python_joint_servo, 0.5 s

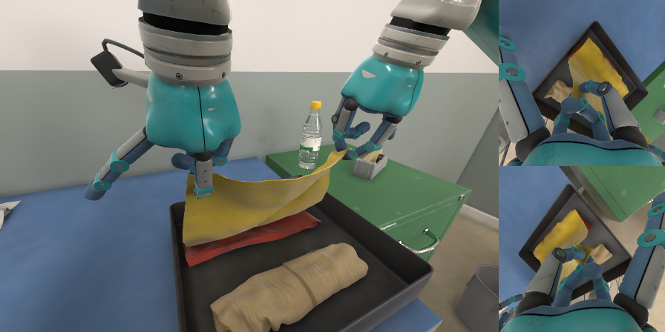R joints 30 61 -19 144 65 -108 -112, 347 -295 186, 33 0 -94, -94 4 -33, 0, tips 0 -3 119, 98 0 106, 0 9 124, 17 0 79. L joints 121 11 -103 101 -87 59 111, 365 -70 174, 33 0 -94, 94 -3 33, 0, tips 0 4 120, 98 0 107, 0 -9 123, 17 0 79. Torso joints 467. Base. Head -26 26. Camera 159 -40 291, 81 -39 -44, -43 -90 0
right.servo_j([0.523, 1.066, -0.331, 2.510, 1.133, -1.889, -1.957])
right.gripper.move(0.000)
right.move_thumb(0.000, -0.003, 0.119)
right.move_index(0.098, 0.000, 0.106)
right.move_middle(0.000, 0.009, 0.124)
right.move_ring(0.017, 0.000, 0.079)
left.servo_j([2.116, 0.196, -1.795, 1.758, -1.519, 1.033, 1.929])
left.gripper.move(0.000)
left.move_thumb(0.000, 0.004, 0.120)
left.move_index(0.098, 0.000, 0.107)
left.move_middle(0.000, -0.009, 0.123)
left.move_ring(0.017, 0.000, 0.079)
torso.move(0.467)
base.move(0.000, 0.000, 0.000)
head.move(-0.450, 0.450)

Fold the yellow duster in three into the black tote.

right.servo_j([0.607, 1.134, -0.383, 2.487, 1.257, -1.860, -1.910])
right.move_thumb(0.000, 0.001, 0.117)
right.move_index(0.097, 0.000, 0.106)
right.move_middle(0.000, 0.003, 0.120)
left.servo_j([2.095, 0.211, -1.773, 1.738, -1.464, 1.044, 1.868])
left.move_thumb(0.000, 0.000, 0.118)
left.move_middle(0.000, -0.003, 0.120)
head.move(-0.448, 0.449)
